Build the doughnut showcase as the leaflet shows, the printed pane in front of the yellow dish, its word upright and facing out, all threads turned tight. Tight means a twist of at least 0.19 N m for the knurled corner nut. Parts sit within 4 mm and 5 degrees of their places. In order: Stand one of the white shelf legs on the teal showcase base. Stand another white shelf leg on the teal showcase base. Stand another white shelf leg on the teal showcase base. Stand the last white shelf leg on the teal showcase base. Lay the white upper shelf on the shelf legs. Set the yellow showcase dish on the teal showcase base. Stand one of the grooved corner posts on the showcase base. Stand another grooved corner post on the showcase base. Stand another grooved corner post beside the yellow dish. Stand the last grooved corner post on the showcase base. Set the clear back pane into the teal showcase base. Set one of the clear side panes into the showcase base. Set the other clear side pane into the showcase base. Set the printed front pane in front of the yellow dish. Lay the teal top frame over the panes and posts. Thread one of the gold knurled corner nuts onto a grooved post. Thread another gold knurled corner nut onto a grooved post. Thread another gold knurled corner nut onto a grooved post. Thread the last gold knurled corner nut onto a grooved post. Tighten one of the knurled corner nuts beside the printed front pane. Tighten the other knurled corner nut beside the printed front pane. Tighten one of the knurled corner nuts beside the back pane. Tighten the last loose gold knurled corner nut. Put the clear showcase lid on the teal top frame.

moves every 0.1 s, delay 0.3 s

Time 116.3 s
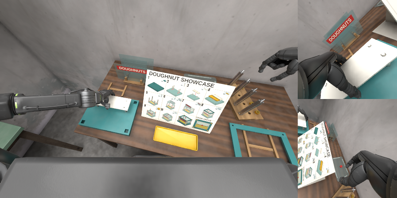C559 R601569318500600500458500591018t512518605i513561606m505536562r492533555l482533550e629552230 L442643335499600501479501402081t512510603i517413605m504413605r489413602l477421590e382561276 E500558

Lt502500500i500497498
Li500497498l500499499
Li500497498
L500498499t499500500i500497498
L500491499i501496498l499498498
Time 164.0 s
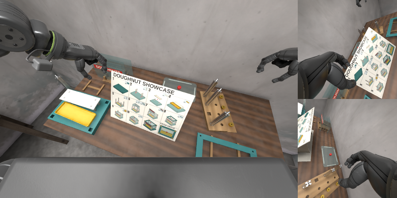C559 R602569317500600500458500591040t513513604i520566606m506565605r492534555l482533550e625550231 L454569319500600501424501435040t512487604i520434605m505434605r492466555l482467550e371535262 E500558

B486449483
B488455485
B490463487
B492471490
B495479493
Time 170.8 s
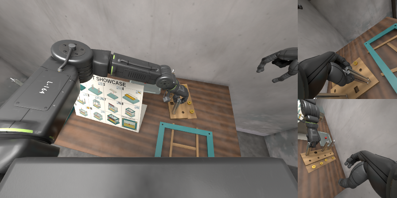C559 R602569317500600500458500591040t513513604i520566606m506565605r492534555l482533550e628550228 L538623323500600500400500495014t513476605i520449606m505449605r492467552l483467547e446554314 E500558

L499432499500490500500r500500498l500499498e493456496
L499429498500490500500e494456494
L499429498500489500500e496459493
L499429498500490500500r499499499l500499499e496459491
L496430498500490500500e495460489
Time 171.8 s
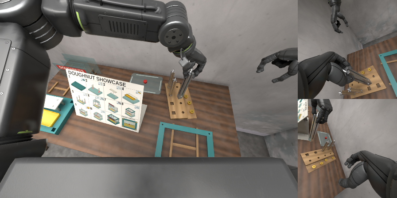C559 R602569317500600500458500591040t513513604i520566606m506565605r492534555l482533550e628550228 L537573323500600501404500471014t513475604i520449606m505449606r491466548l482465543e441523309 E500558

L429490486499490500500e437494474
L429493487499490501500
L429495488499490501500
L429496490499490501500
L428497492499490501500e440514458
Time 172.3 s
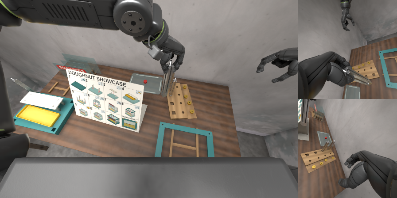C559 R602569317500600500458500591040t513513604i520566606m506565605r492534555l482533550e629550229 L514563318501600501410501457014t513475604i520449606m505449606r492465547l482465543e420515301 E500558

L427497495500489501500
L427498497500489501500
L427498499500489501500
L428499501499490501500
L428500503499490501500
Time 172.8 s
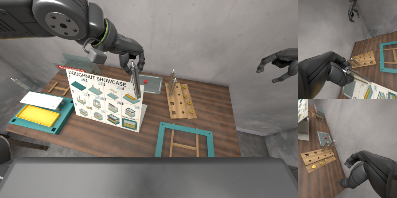C559 R602569317500600500458500591040t513513604i520566606m506565605r492534555l482533550e629550229 L485562315501600501417501444014t513475604i520449606m505449606r492465547l482465543e395519286 E500558

L428501505499490501500
L428501508500489501500
L428501510500489501500
L429501512500489501500
L429502514499490501500
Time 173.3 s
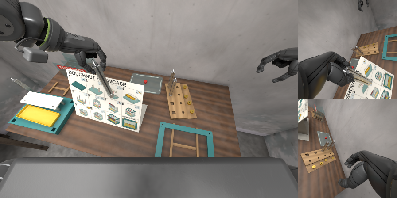C559 R602569317500600500458500591040t513513604i520566606m506565605r492534555l482533550e629550229 L457561316501600501427501432014t513475604i520449606m505449606r492465547l482465543e377532265 E500558

L430503516499490501500
L430503518500489501500
L431504520500489501500
L431504522500489501500
L432505524500489501500
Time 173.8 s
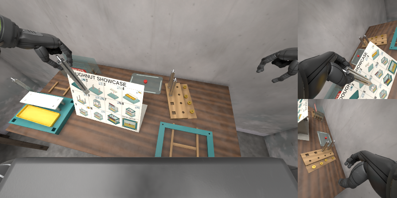C559 R602569317500600500458500591040t513513604i520566606m506565605r492534555l482533550e629550229 L428562322501600500437501422014t513475604i520449606m505449606r492465547l482465543e371542249 E500558

L433507526500489501500
L434508528500489501500
L435510529500489501500
L436512531500489501500
L444522528500489502500e503495515
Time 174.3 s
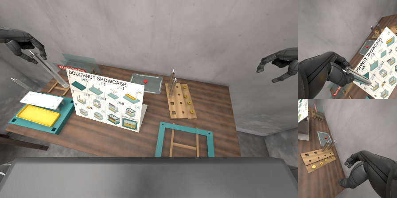C559 R602569317500600500458500591040t513513604i520566606m506565605r492534555l482533550e629550229 L401563332501600500450501413014t513475604i520449606m505449606r492465547l482465543e371545245 E500558

L457536521500489502500e502500508
L473551513501489502500e501505500
L486563506501489501500e500510494
L495569501501489501500e499511492
L498571499501489501500
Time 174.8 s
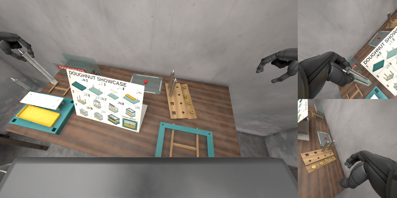C559 R602570317500600500458500591040t513513604i520566606m506565605r492534555l482533550e629550229 L379572343501600499463500407014t513475604i520449606m505449606r492465547l482465543e372544250 E500558

L498571497500491501500
L494570494500494501500t503479493i498513495r500499500
L491563492
L490552491
L491536492
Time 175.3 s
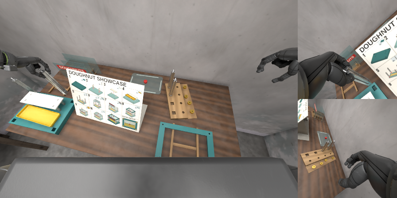C559 R602569317500600500458500591040t513513604i520566606m506565605r492534555l482533550e629550229 L376599344501600500477500403014t513475604i520449606m505449606r492465547l482465543e371548248 E500558

hold
hold
hold
L500500499500499500500
hold
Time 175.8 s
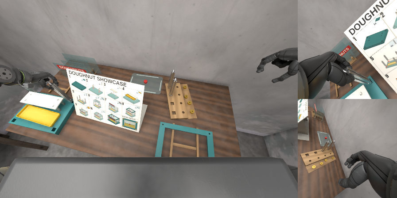C559 R602569317500600500458500591040t513513604i520566606m506565605r492534555l482533550e629550229 L373616342500600500479500402014t513476605i520449606m505449605r492464547l482465543e371550249 E500558

hold
hold
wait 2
L501498499
L502498499
hold
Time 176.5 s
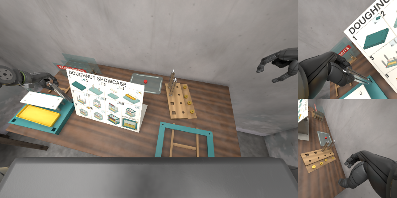C559 R602569317500600500458500591040t513513604i520566606m506565605r492534555l482533550e629550229 L373617342500600500480500402014t513476605i520449606m505449605r492464547l482465543e371550249 E500558

L501499499
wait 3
L501501499500499500500
L502502499500498500500
L502503500
L501503500500498500500
L501503500
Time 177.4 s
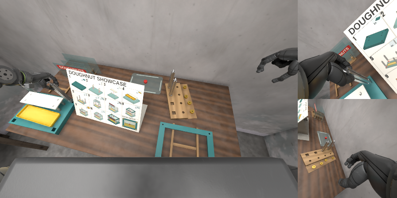C559 R602569317500600500458500591040t513513604i520566606m506565605r492534555l482533550e629550229 L373617342500600500480500402014t513476605i520449606m505449605r492464547l482465543e371550249 E500558

L501503499
L501503499500499501500
L500503499
L500504499
L500505498
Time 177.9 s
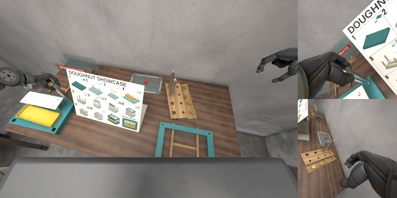C559 R602569317500600500458500591040t513513604i520566606m506565605r492534555l482533550e629550229 L374618342500600500482500402014t513476605i520449606m505449605r492464547l482465543e371550250 E500558

L500499499
hold
hold
hold
hold
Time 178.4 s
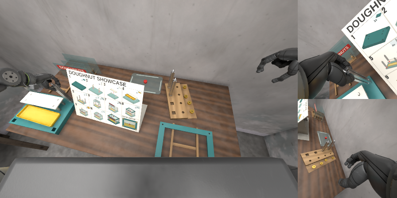C559 R602569317500600500458500591040t513513604i520566606m506565605r492534555l482533550e629550229 L373619342499600500483500401014t513476605i520449606m505449605r492464547l482465543e371550250 E500558

hold
hold
L500495499
L500491499
L500490499
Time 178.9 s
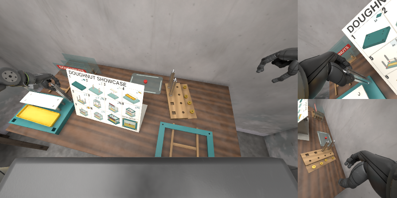C559 R602569317500600500458500591040t513513604i520566606m506565605r492534555l482533550e629550229 L374619342499600500483500401014t513476605i520449606m505449605r492464547l482465543e371550250 E500558

hold
hold
hold
hold
L501500499
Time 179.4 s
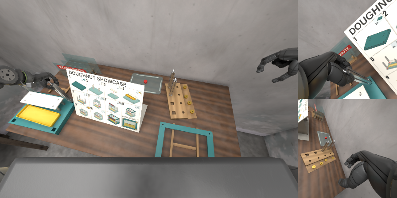C559 R602569317500600500458500591040t513513604i520566606m506565605r492534555l482533550e629550229 L374616342499600500483500401014t513476605i520449606m505449605r492464547l482465543e371550249 E500558

L501502499500501500500
L501503499500502500500
L501504499
L500504499
L500503499
L500503499
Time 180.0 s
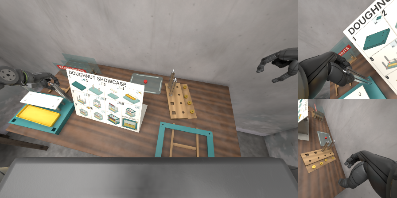C559 R602569317500600500458500591040t513513604i520566606m506565605r492534555l482533550e629550229 L374617342499600500482500402014t513476605i520449606m505449605r492464547l482465543e371550249 E500558

L500503499
L500504499
L500506499
L500499499
hold
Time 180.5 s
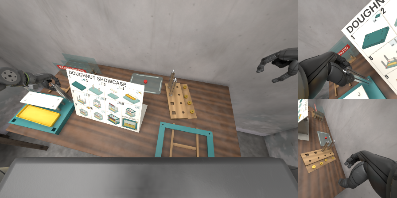C559 R602569317500600500458500591040t513513604i520566606m506565605r492534555l482533550e629550229 L374619342499600500481500402014t513476605i520449606m505449605r492464547l482465543e371550250 E500558

hold
hold
hold
hold
hold
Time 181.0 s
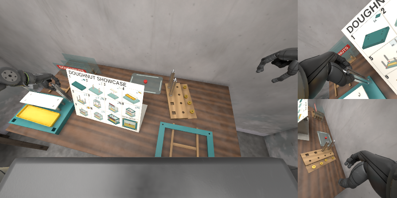C559 R602569318500600500458500591040t513513604i520566606m506565605r492534555l482533550e629550229 L374619342499600500481500402014t513476605i520449606m505449605r492464547l482465543e372550250 E500558

L500494499
L500490499
L500490498
L500493498
hold
hold
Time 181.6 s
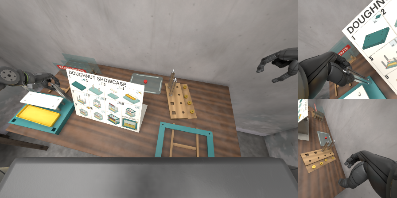C559 R602569317500600500458500591040t513513604i520566606m506565605r492534555l482533550e629550229 L374618342499600500481500402014t513476605i520449606m505449605r492464547l482465543e371550249 E500558

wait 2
L501499499500501500500
L501500499
L501501499501502500500
L501501500501502501500
L501502500501502501500
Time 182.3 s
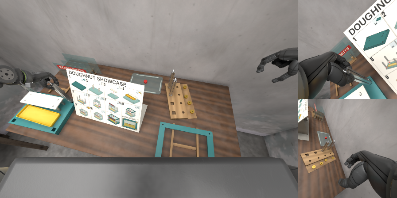C559 R602569317500600500458500591040t513513604i520566606m506565605r492534555l482533550e629550229 L374616342499600500481500402014t513476605i520449606m505449605r492464547l482465543e371550249 E500558

L501502499501502501500
L501502499
L501503498
L501503499
L500503499
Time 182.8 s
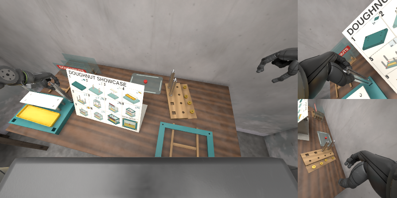C559 R602569317500600500458500591040t513513604i520566606m506565605r492534555l482533550e629550229 L374617342499600501478500402014t513476605i520449606m505449605r492464547l482465543e371550249 E500558

L500503499
L500504499
L500505499
L500505499
L500506499t503478492i497513495m500508497
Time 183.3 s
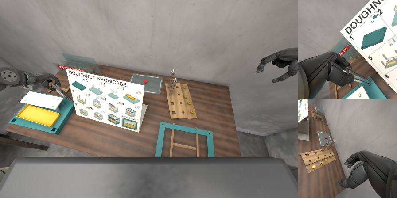C559 R602569317500600500458500591040t513513604i520566606m506565605r492534555l482533550e629550229 L374619342498600501478501403014t513476605i520449606m505449605r492464547l482465543e371550250 E500558

L501506499
L501506499
L501506499
L501506499
L500506499
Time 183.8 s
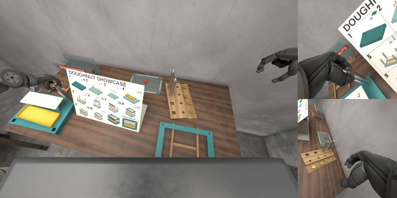C559 R602569317500600500458500591040t513513604i520566606m506565605r492534555l482533550e629550229 L374621342498600501478501402014t513476605i519449606m505449606r492464547l482465543e372551251 E500558

hold
hold
hold
hold
hold
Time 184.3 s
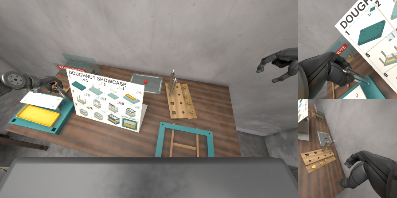C559 R602569317500600500458500591040t513513604i520566606m506565605r492534555l482533550e629550229 L374624342498600501478501403014t513476604i519449606m505449606r492464547l482465543e372551252 E500558

Lt502483495i499510497m500507497
Lt501494499i500503499m500502499
Lt500501500i500499500m500499500
Lt500501500m500499500
Lt500502500i499498500m500498500
Lt500502500i499498500m500498500
Lt500505500i500493500m500493500r500501501l500501501
Lt500509500i501489500m500489500r500502503
Li501490500m500489500r500501505l500502504
Li501494499m500493499r500501504
Ll501502503
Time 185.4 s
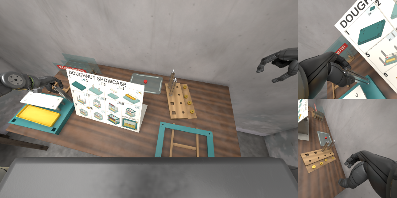C559 R602569317500600500458500591040t513513604i520566606m506565605r492534555l482533550e629550229 L374624342498600501478501402022t513480605i519445606m506445606r492464547l482465543e372551252 E500558

Lt500500499r500500502l501500504
Lr500500502
hold
L501498499r500500502
L501490499
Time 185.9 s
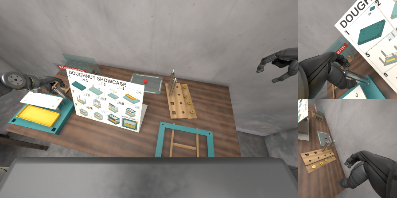C559 R602569317500600500458500591040t513513604i520566606m506565605r492534555l482533550e629550229 L374624342498600501478501402040t513487605i520435605m506434605r492466552l482468548e372551252 E500558

L501481500
L500472500
L500466500
L500456499
L501446499500499500500
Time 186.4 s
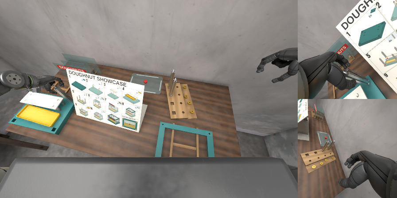C559 R602569317500600500458500591040t513513604i520566606m506565605r492534555l482533550e629550229 L374622342498600501478501402040t513487604i520435605m506434605r492466555l482467550e372551251 E500558

L503439499500498499500
L508438500
L525450501500497499500
L544466503500497500500
L559481504500497500500
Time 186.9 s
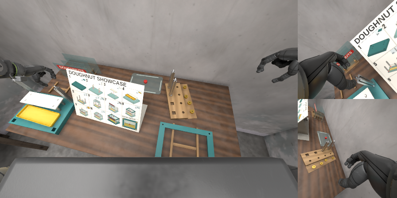C559 R602569317500600500458500591040t513513604i520566606m506565605r492534555l482533550e629550229 L374604343498600501479501402040t513487604i520435605m506434605r492466555l482467550e371549246 E500558

L567489505500497500500
L569493505
Re501500500 L569496504500497499500e505491526
L569497504e508489531
L569498504500497499500
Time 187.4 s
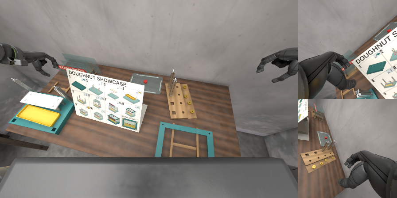C559 R602569317500600500458500591040t513513604i520566606m506565605r492534555l482533550e629550229 L391590344499600501483501401040t513487604i520435605m506434605r492466555l482467550e371548248 E500558

L569499504
L568500504500497500500
L569501505500497499500
L568501505500497499500e525489549
L569501505500497499500e530488551
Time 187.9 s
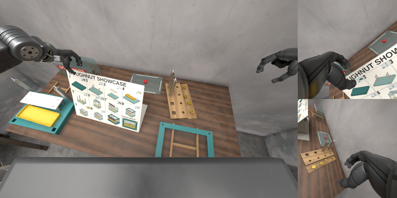C559 R602569317500600500458500591040t513513604i520566606m506565605r492534555l482533550e629551229 L419589347499600501487501401040t513487604i520435605m506434605r492466555l482467550e374544261 E500558

L568502504e535489551
L568502504500498500500e540491551
L568503504500498499500e544493549
L568503504500497499500e549492547
L568504504501497499500e555487544
